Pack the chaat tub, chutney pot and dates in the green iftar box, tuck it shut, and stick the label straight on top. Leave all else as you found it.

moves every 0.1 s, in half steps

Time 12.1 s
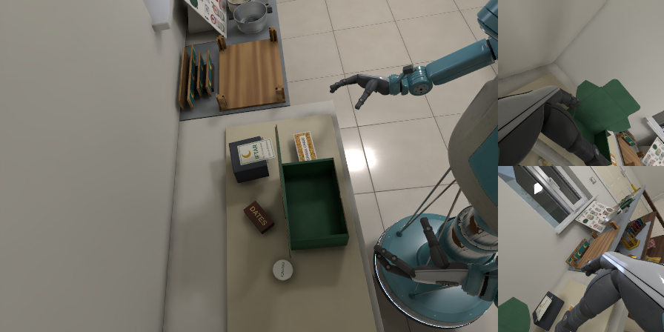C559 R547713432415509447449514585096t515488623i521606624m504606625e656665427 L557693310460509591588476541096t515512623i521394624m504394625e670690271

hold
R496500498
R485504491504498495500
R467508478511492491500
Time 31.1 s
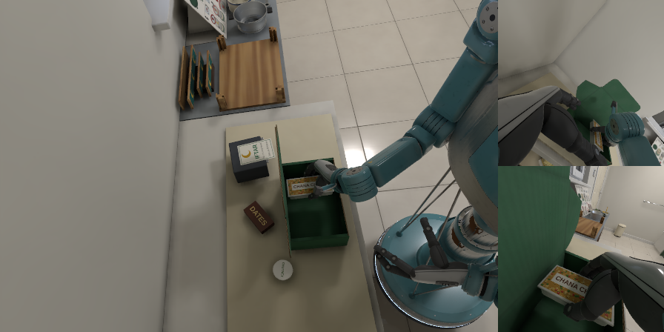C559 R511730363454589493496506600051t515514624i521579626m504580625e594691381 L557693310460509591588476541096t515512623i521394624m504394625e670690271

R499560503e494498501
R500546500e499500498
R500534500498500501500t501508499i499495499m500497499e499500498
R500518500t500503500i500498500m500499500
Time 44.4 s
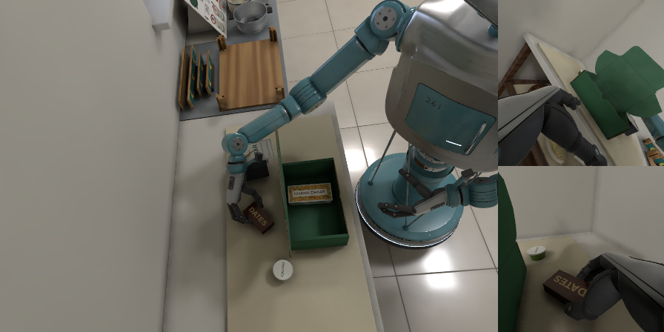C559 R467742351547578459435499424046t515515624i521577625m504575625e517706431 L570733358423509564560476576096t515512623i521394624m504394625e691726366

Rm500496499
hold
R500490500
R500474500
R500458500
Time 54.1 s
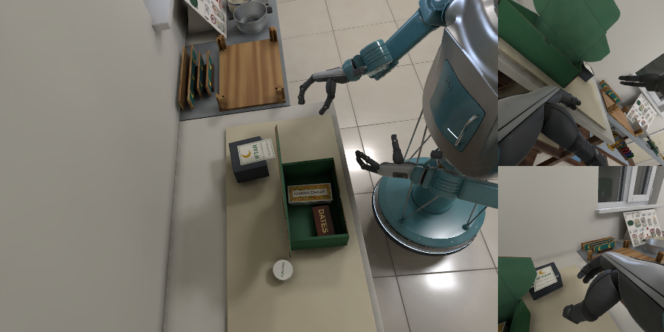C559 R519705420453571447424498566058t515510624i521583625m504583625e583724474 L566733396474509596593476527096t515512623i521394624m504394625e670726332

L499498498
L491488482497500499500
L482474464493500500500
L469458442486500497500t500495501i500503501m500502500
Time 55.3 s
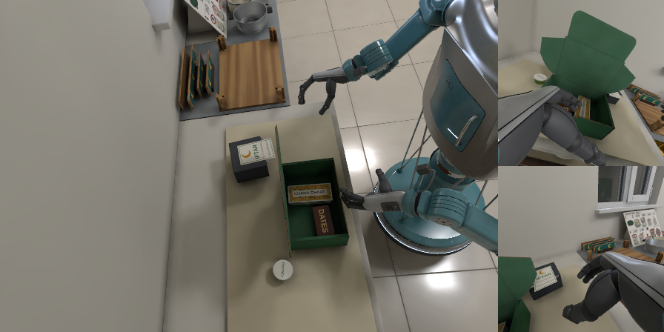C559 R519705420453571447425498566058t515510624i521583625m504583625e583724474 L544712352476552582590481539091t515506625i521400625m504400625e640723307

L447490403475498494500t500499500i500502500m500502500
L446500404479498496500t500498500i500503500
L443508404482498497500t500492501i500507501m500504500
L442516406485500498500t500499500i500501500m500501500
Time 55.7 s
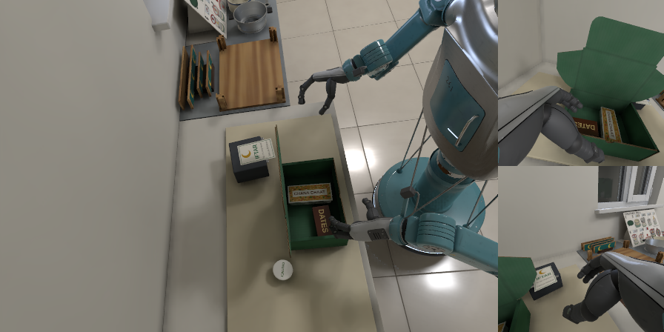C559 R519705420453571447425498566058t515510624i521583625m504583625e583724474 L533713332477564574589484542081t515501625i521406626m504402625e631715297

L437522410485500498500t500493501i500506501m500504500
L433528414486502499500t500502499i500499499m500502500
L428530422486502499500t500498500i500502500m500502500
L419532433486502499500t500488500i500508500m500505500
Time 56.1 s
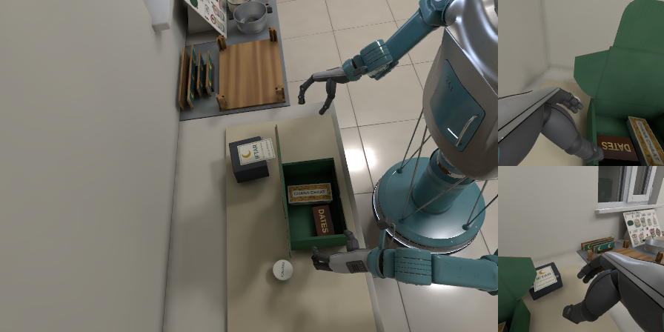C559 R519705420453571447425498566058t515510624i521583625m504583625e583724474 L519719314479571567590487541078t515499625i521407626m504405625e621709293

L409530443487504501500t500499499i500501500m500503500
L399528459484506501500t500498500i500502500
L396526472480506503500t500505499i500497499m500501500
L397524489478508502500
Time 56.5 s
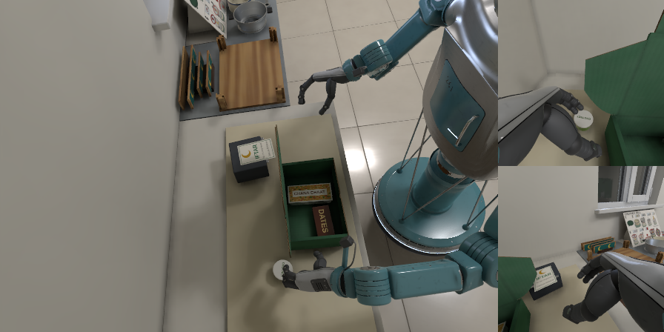C559 R519705420453571448425498566058t515510624i521583625m504583625e583724474 L498725306482578560592492538072t515497625i521410625m504408625e602703298

L405524498478508502500i500498500
L432524504482504502500t500501500
L465526505488502500500
L488518503493500500500
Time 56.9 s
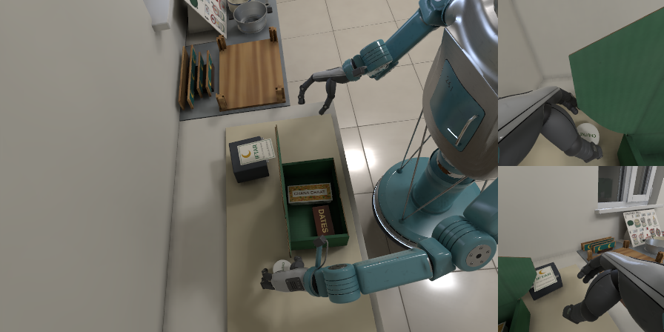C559 R519705420453571447425498566058t515510624i521583625m504583625e583724474 L487730306484584552594496535074t515498625i521408626m504408625e588695305

hold
hold
hold
hold
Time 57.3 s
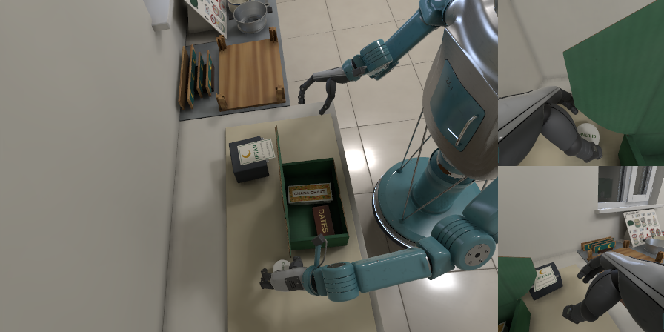C559 R519705420453571447424498566058t515510624i521583625m504583625e583724474 L486730306484584551593496536074t515498625i521408626m504408625e587695306

L502516499t500498500m500501500
L503532498t500494500i500503500m500502500
L504540500t499500500i500499500m500501500
L501538502t500496500i500503500m500502500
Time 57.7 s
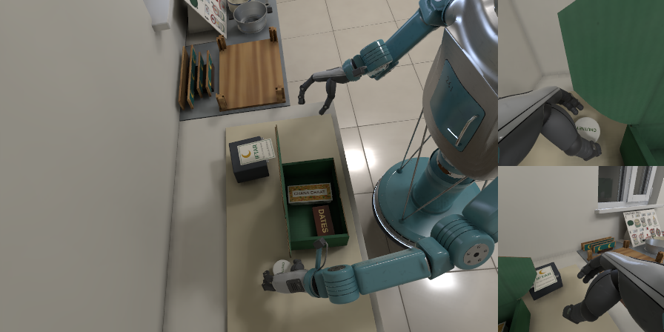C559 R519705420453571447424498566058t515510624i521583625m504583625e583724474 L487736306484584551593496536071t515495625i521409626m504410625e588696306

L500536500t500500499i500501500m500502500
L500530500t500498500i500501500m500501500
L500518500t500494500i500504500m500503500
L500508500t500501500i500501500m500501500
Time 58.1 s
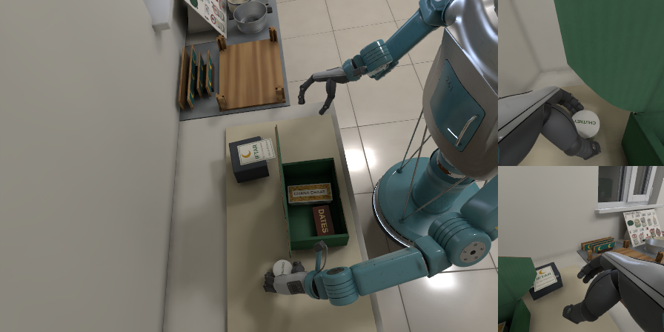C559 R519705420453571447424498566058t515510624i521583625m504583625e583724474 L487742306484584552593496536064t515491624i521412626m504412625e587697308

hold
Lt500498500i500501500m500503500
Lt500495500i500504500m500505500
Lm500505500
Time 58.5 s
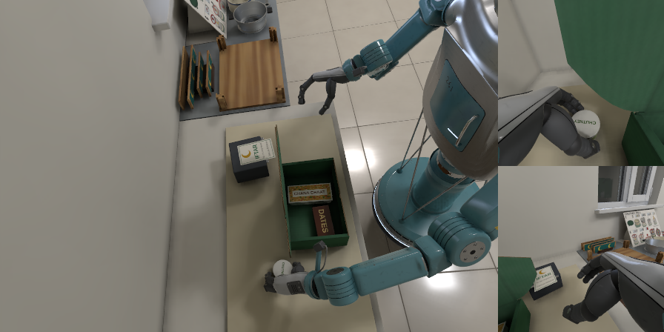C559 R519705420453571447424498566058t515510624i521583625m504583625e583724474 L487742306484584551593496536059t515490624i521415626m504416625e587697308

Lt500495500i500504500m500505500
Lt500496500i500504500m500505500
Lt500496500i500504500m500505500
Lt500496500i500505500m500505500
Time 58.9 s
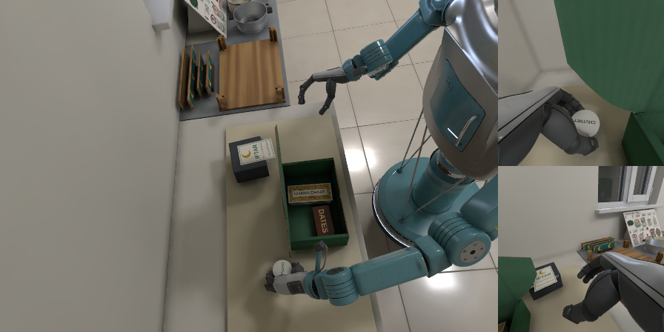C559 R519705420453571447424498566058t515510624i521583625m504583625e583724474 L487742306484584551593496536050t515486624i521419626m504422625e587697308

Lt500496500i500505500m500505500
Lt500501500i500505500m500501500
Lt500498500i500501500
Lt500493499i500502499m500501499
Lt501488499i500505499m500503499
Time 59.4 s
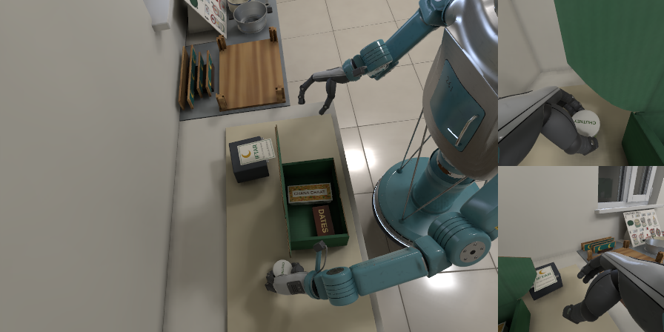C559 R519705420453571447424498566058t515510624i521583625m504583625e583724474 L487742306484584551593496536047t515485624i521422626m504423625e587697308

hold
Lt501490499i500507499m500505499
Li500508499
hold
hold
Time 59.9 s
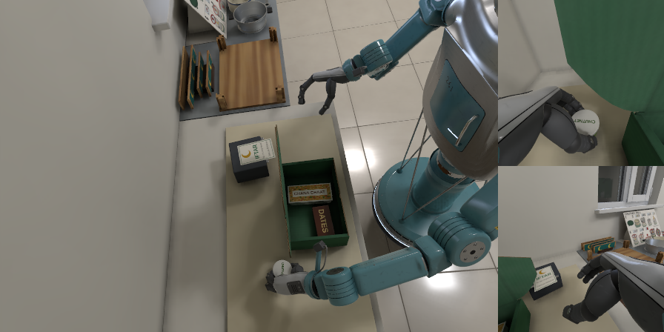C559 R519705420453571447424498566058t515510624i521583625m504583625e583724474 L487742306484584551593496536044t515483624i521423625m504424625e587697308

L500482500
L502464499
L510456496500496500500
L516462492500492500500
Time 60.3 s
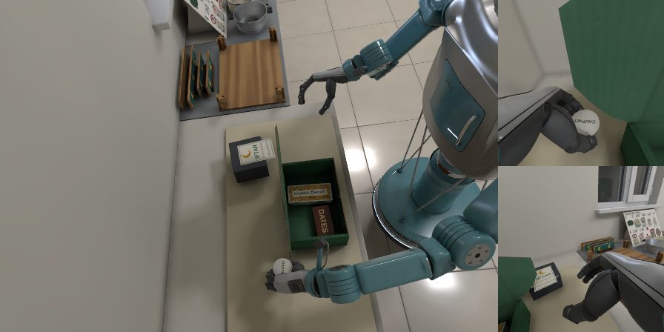C559 R519705420453571447424498566058t515510624i521583625m504583625e583724474 L488735305483584551593496537044t515483624i521423625m504424625e589697306

L523468488500490500500
L528472488500488500500
L521482492
L508492498
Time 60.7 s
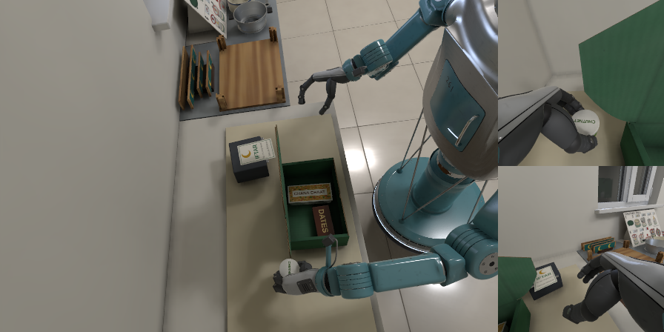C559 R519704420453571447424498566058t515510624i521583625m504583625e583724474 L492730303479584550590497543044t515483624i521423625m504424625e595700302

hold
hold
hold
L518484496500494500500
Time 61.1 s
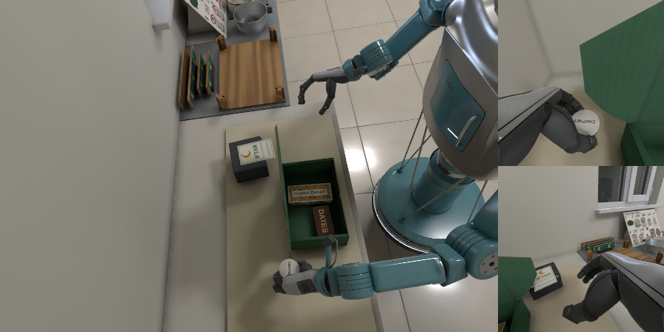C559 R519705420453571447424498566058t515510624i521583625m504583625e583724474 L492730303479584550590496543044t515483624i521423625m504424625e595700302

L540468492500486500500
L562452494500478500500
L572444507500474500500
L568446531502474499500
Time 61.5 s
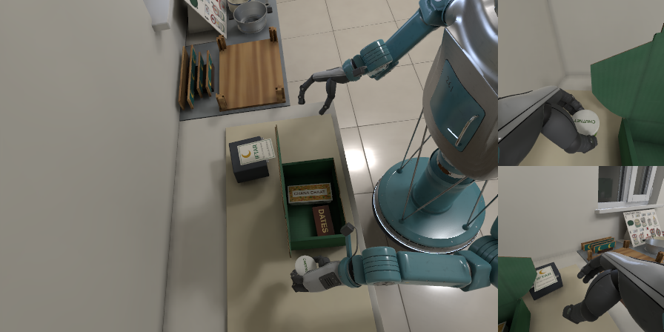C559 R519705420453571447424498565058t515510624i521583625m504583625e583724474 L505720303471584545582497558044t515483624i521423625m504424625e606704296

L557456554502476499500
L540470581502480499500
L528482598500484500500
L514494607500486500500
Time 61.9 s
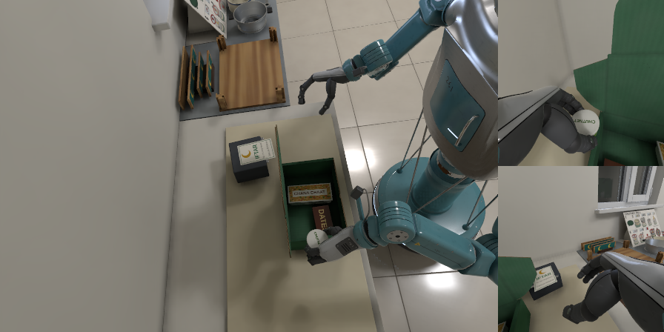C559 R519705420453571447425498566058t515510624i521583625m504583625e583724474 L513714320465584541573497569044t515483624i521423625m504424625e610709298

L503502608500486500500
L492512606502486499500
L485524598502486499500
L476540576500482500500
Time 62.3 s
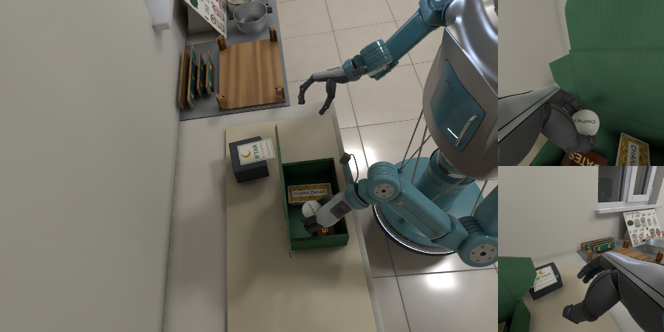C559 R519705420453571447425498566058t515510624i521583625m504583625e583724474 L511718341461584538565496576044t515483624i521423625m504424625e603714311

L469554549500480500500e479516553
L466568521500476500500e489514542
L469576503500476500500e499514536
L482572497500482500500e507514526
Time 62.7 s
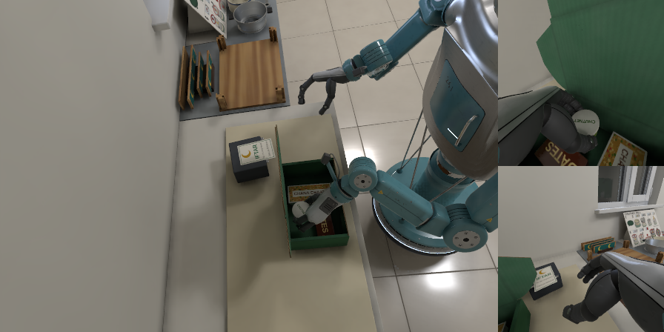C559 R519704420453571447425498566058t515510624i521583625m504583625e583724474 L504732344455584530552496586044t515483624i521423625m504424625e600718321

L494560499e513514513
L500546500e513512506
L500534500500498500500t500492499i500505500m500503500e511508503
L502518499t500497500i500502500m500501500
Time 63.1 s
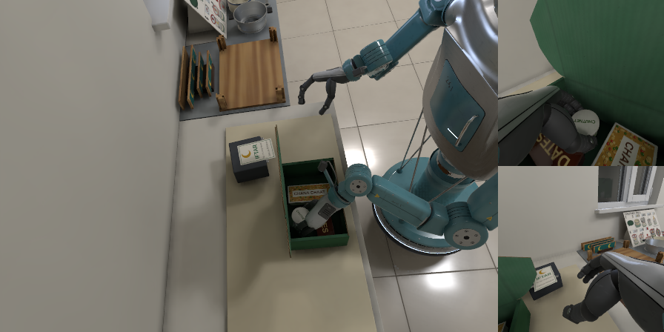C559 R519705420453571447425498566058t515510624i521583625m504583625e583724474 L503741344454584529549496587044t515483624i521423625m504424625e602720323

Lt500501500i500499500m500499500
Lt500502500i500499500m500499500
Lt500502500i500498500m500498500
Lt500502500i500498500m500497500
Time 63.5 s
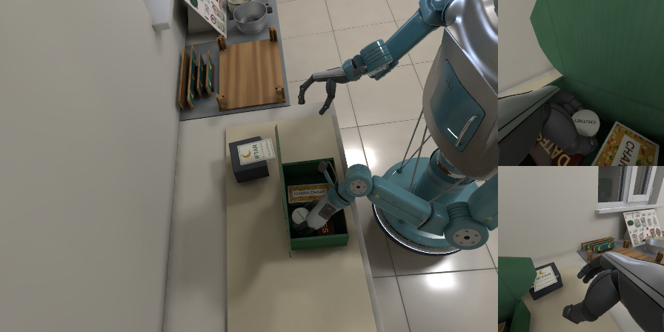C559 R519705420453571447424498566058t515510624i521583625m504583625e583724474 L504741344454584529549496587049t515486624i521421625m504422625e603720323

Lt500505500i500494500m500494500
Lt500506500i500494500m500493500
Li500496500
hold
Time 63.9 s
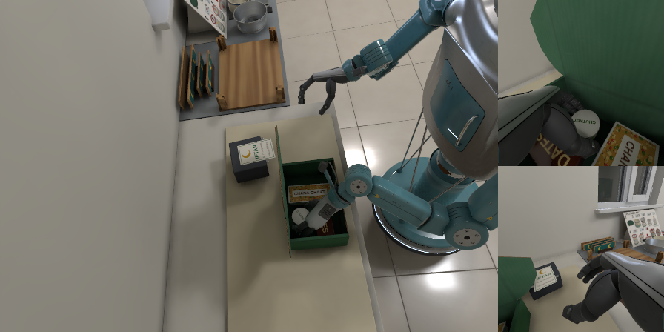C559 R519705420453571447424498566058t515510624i521583625m504583625e583724474 L504741344454584529549496587061t515491624i521415625m504415625e603720323

hold
hold
R489484486502494499500t500501500i500499500m500499500 L500480500
R477464470504488500500t500503500i500497500m500497500 L500456500t500499500i500501500
R466442455506482501500t500504500i500498500m500499500e437462466 L503438501502500503500m500501500
